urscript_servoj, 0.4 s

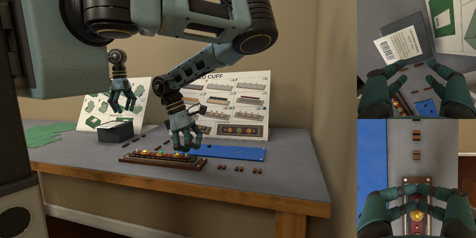R joints 85 31 -116 120 -115 87 74, 354 -144 42, 12 -32 -94, -93 -36 0, 0, tips 19 -6 109, 19 7 109, -19 8 109, -19 -7 109. L joints 86 75 -94 122 -95 84 48, 397 294 140, 0 0 -100, 100 2 0, 40, tips 19 28 131, 19 -28 131, -19 -28 131, -19 28 131. Torso joints 719. Base. Camera -164 -610 293, 69 70 -20, 70 -71 -6
servoj([1.4755, 0.5373, -2.0177, 2.0914, -2.0129, 1.5244, 1.2938]) # right
rq_move(255) # right
set_thumb([0.019, -0.006, 0.109]) # right
set_index([0.019, 0.007, 0.109]) # right
set_middle([-0.019, 0.008, 0.109]) # right
set_ring([-0.019, -0.007, 0.109]) # right
servoj([1.5031, 1.3113, -1.6487, 2.1214, -1.6616, 1.4574, 0.8349]) # left
rq_move(164) # left
set_thumb([0.019, 0.028, 0.131]) # left
set_index([0.019, -0.028, 0.131]) # left
set_middle([-0.019, -0.028, 0.131]) # left
set_ring([-0.019, 0.028, 0.131]) # left
set_torso([0.719])
set_base([0.000, 0.000, 0.0000])

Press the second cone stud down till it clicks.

servoj([1.4641, 0.5333, -2.0260, 2.0795, -2.0260, 1.5147, 1.2939]) # right
rq_move(254) # right
set_thumb([0.019, -0.003, 0.107]) # right
set_index([0.019, 0.003, 0.107]) # right
set_middle([-0.019, 0.004, 0.108]) # right
set_ring([-0.019, -0.004, 0.108]) # right
rq_move(163) # left
set_base([0.000, 0.000, -0.0003])
